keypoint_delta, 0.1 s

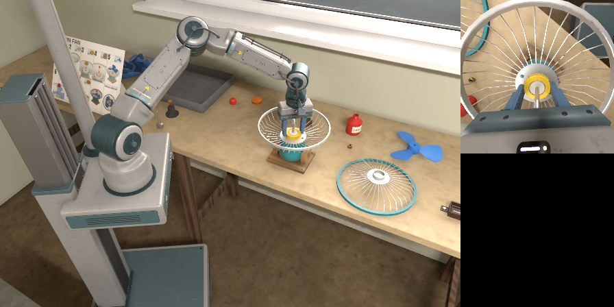R 185 852 1069, 0 100 1, -99 0 -15, 53. Base. Camera 1753, -3 66 75, 100 5 0

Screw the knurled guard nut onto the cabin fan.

R503499500488500470509500522 B500500500
